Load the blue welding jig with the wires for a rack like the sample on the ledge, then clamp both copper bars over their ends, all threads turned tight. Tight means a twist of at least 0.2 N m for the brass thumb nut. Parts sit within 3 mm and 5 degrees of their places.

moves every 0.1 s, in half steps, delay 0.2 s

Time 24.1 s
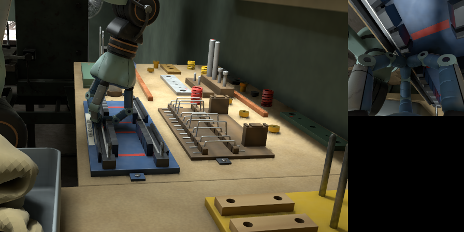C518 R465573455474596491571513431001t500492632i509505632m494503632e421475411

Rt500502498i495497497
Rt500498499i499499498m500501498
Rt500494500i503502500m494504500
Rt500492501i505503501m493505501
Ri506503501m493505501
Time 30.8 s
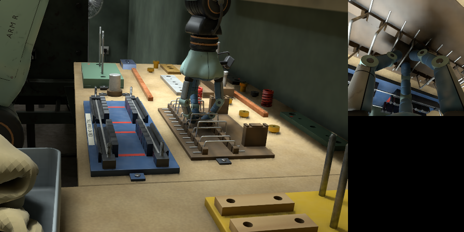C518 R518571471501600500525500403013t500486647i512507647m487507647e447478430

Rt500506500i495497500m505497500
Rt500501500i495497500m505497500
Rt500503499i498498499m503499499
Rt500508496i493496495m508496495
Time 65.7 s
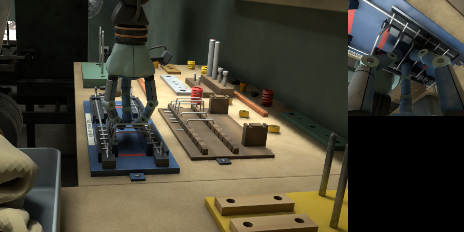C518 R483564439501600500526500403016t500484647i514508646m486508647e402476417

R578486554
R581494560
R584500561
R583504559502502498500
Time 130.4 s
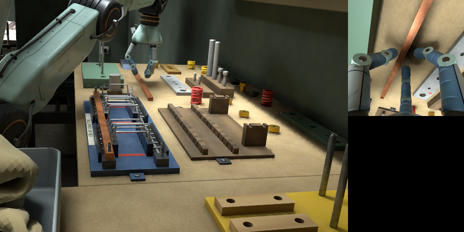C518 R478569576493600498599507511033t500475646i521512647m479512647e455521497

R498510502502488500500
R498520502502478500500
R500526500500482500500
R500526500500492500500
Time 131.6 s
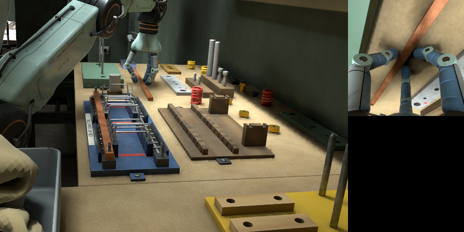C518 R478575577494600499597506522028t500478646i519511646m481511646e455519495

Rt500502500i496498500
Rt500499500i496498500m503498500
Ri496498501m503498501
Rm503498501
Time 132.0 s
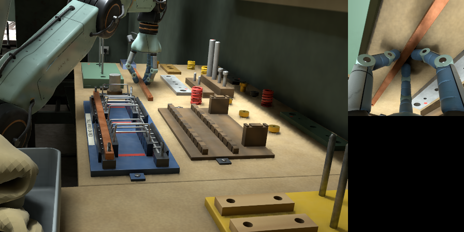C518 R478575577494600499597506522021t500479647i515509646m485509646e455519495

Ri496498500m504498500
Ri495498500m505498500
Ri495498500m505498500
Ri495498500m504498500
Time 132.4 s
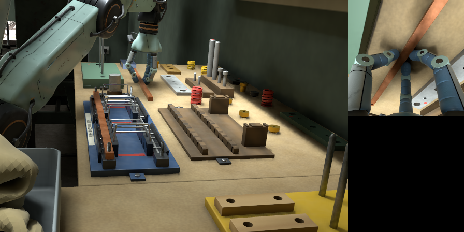C518 R478575577494600499597506522017t500478647i512507647m488507647e455519495

Ri497498500m505497500
Ri501500500
Ri501500500m505497500
Ri498499499m501498499
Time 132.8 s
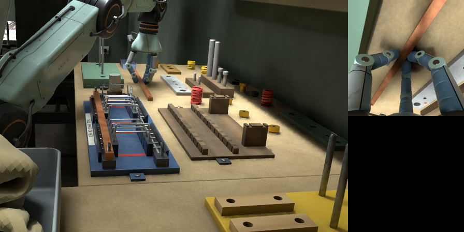C518 R478575577494600499597506522012t500478647i509506647m492505647e455519495

Rt500514494i482489489m516490489
R498508502t500527485i469482474m528482473
Rt500534478i463478462m535478461
Ri465479463
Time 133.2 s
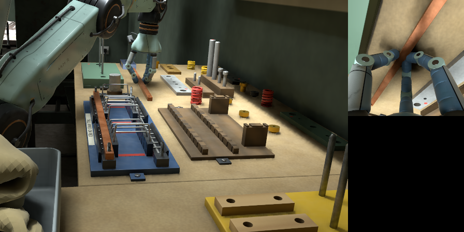C518 R478576577494600499597506522006t500479646i506504645m495504645e455520495

hold
Rt500532480
R500502500
R500488500
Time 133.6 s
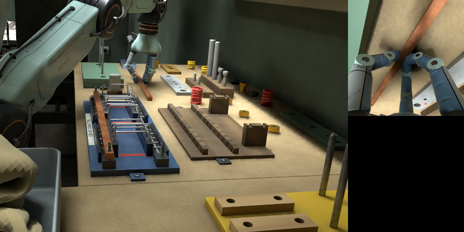C518 R478576577494600499597507522005t500480645i505504645m496504645e455520495

R500474498
R502464483
R503464460
R507462433
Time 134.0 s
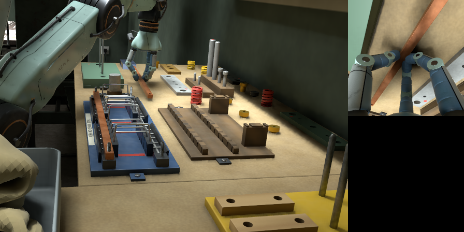C518 R478572576494600498597507522005t500481645i505504645m496504645e455518494

R511464411
R513466395502500500500
R511466387
R512466382500498498500
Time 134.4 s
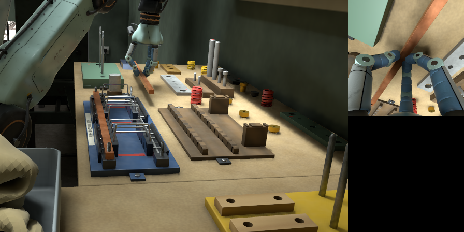C518 R480566558494600499597506522005t500481645i505504645m496504645e456499476

R511470387
R513472384
R513472386
R513472384498500498500
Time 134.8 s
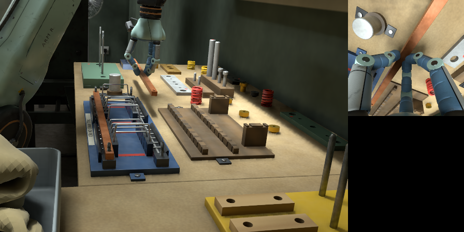C518 R483560532495600500597505523005t500481645i505504645m496504645e453485453

R513474386
R515476384
R515478384498498500500
R513480384
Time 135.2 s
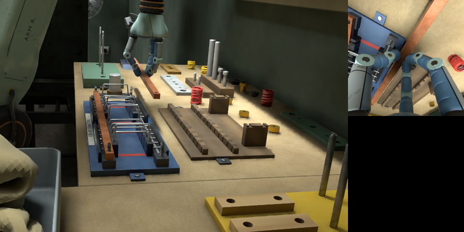C518 R485555506496600500597504523005t500481645i505504645m496504645e445478432

R513480384500500498500
R514480382
R513484386498500498500
R510490401
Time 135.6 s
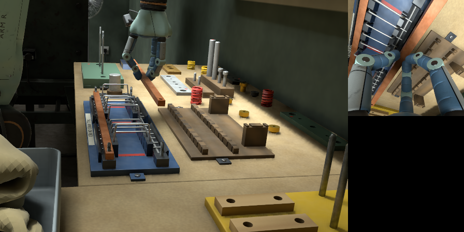C518 R488552481497600501597503524005t500481645i505504645m496504645e433475416

R509496420498498498500
R505504450
R502510473498500500500
R502506489
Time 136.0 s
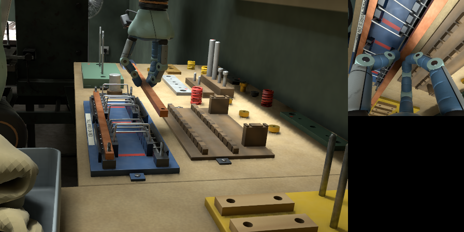C518 R489552463498600501597502525005t500481645i505504645m496504645e421475412

hold
R502496500
hold
hold
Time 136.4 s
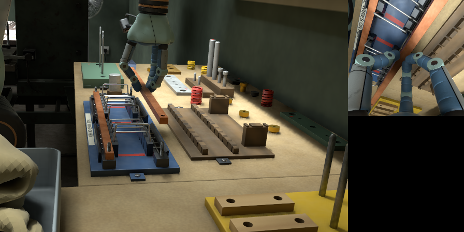C518 R490553462498600500597502525005t500481645i505504645m496504645e421475413

hold
hold
R500506500
R500518500500500498500
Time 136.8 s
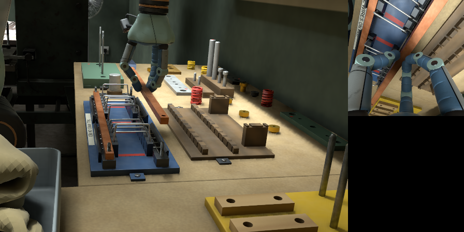C518 R490553462498600500597502525005t500481645i505504645m496504645e421475413

R502522502502500498500
R502522502502500498500
R500520500
R500514500
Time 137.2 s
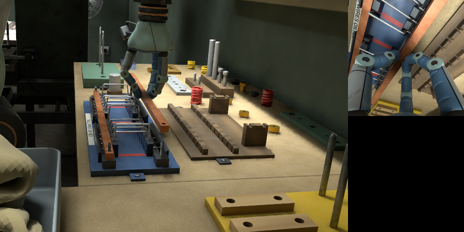C518 R490558462499600500597501525005t500481645i505504645m496504645e421475413

R500506500
hold
hold
hold
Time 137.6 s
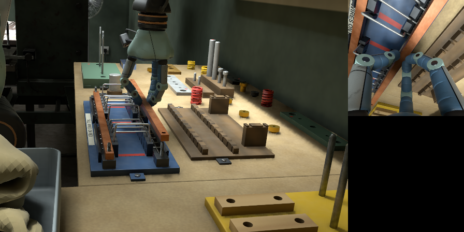C518 R490561462500600500597500525005t500481645i505504645m496504645e422475414

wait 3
R500498498
R500502498
R498504498
R498502500
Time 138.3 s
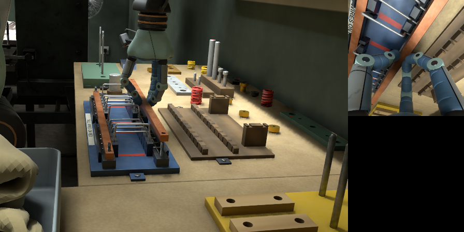C518 R490561462500600500597500525005t500481645i505504645m496504645e422475414

R500500500
R502500498
R502498500
R500498502
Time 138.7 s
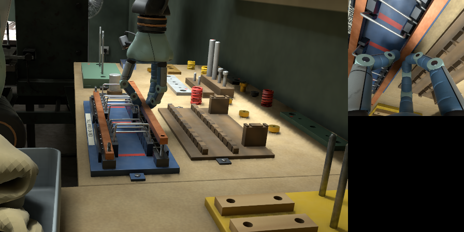C518 R490562462500600500597500525005t500481645i505504645m496504645e422474414

R498498502
R496498501
R498498498
R499498496
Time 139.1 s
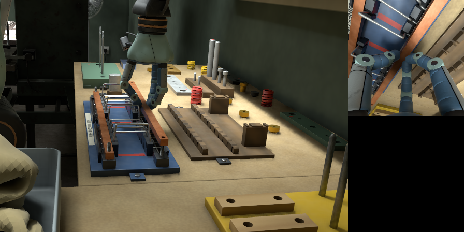C518 R490563462500600500597500525005t500481645i505504645m496504645e422474414

R502498498
R502500500
R502502502
R500502500
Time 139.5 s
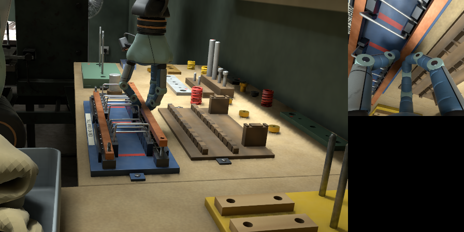C518 R490563462500600500597500525005t500481645i505504645m496504645e422474414

R498504500
R498506500
R500508500
R500506500
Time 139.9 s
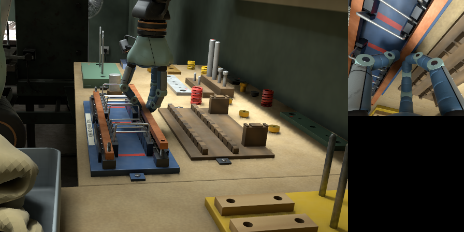C518 R490565462500600500597500525005t500481645i505504645m496504645e423474414

R500506500
R500506500
R500506500
R500506500
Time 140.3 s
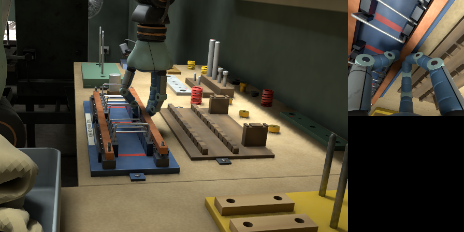C518 R490567462500600500597500525005t500481645i505504645m496504645e423474415

R500504500
hold
hold
R500502498t500525486i472483474m528482474
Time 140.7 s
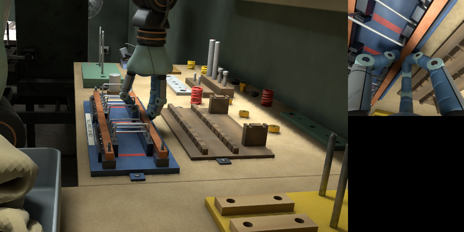C518 R490569462500600500597500525005t500481645i505504645m496504645e424474415

Rt500509496i489493493m511493493
Rt500499500i501500500m499500500
Rt500497500i502501500m498501500
R498502500t500496500i504502500m496502500
Rt500490500i513507500m486507500
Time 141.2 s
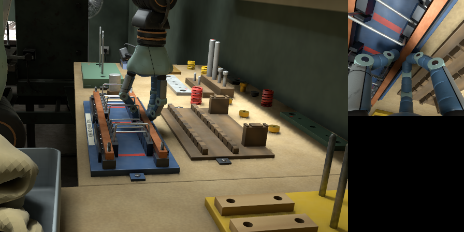C518 R490569462500600500597500525010t500478646i507506646m494506646e424474415

Rt500490501i515507501m483508501
Rt500496501m487506501
R500496500t500504501i506503501m494503501
R500482500
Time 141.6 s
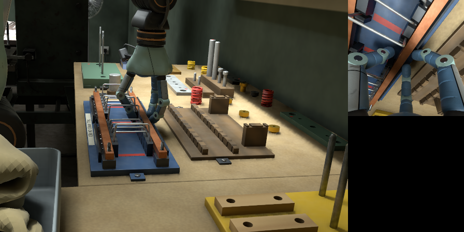C518 R490569462499600500597500525037t500468646i521512646m480512646e424474415

R502468502500498500500
R515466511502488498500
R529472526503478495500
R546476551505470493500
